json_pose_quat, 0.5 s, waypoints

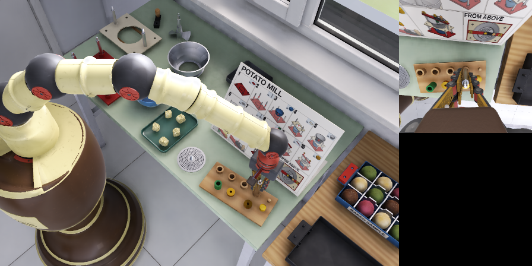R 162 -743 87, 0 0 -100, -28 -96 0, 14. Base. Camera -400 -725 1254, 50 17 -85, 33 -94 0
{"arm": {"position": [0.162, -0.743, 0.087], "rotation": [0.001, -0.990, 0.143, -0.001], "gripper": 0.014}, "base": [0.000, 0.000, 0.000]}

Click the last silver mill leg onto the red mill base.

{"arm": {"position": [0.176, -0.718, 0.125], "rotation": [0.005, -0.985, 0.171, 0.001], "gripper": 0.009}}
